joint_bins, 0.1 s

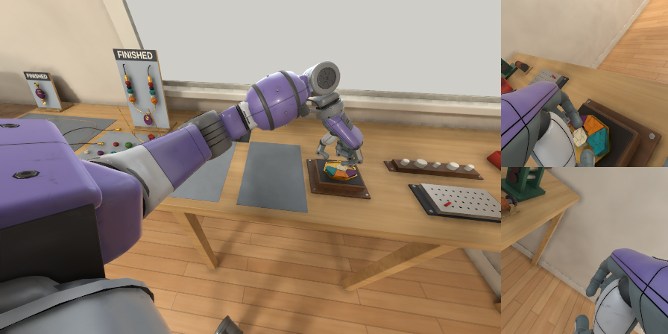R joints 153 78 -114 97 -118 88 -107, 505 -506 166, 0 0 -100, 56 -83 0, 16, tips 17 25 107, 17 69 108, 6 43 74, -10 40 66. L joints 94 30 -49 77 88 -85 -46, 575 91 63, 1 0 -100, -10 99 0, 19, tips 17 -23 106, 17 -72 108, 7 -43 74, -10 -40 66. Torso joints 394. Base. Head 40 46. Camera 160 52 393, 54 45 -71, 64 -77 0

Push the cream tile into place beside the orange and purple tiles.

128 128 128 128 128 128 128 44 128 128 128 128 128 128 128 128 128 128 128 128 131 121 126 119 126 129 126 51 128 127 128 128 129 128 128 128 128 128 128 128 128 128 128 128 128 128
